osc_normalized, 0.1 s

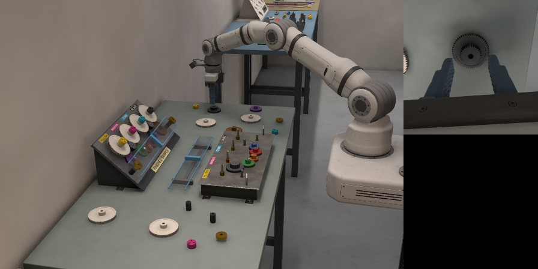R 679 -386 55, 0 0 -100, 5 -100 0, 44. Base. Camera 105 1619 823, 28 -87 -41, -96 -29 -3

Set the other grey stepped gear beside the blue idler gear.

[-0.001, -0.004, -0.054, 0.000, 0.000, 0.000, 0.20, 0.000, 0.000, 0.000]
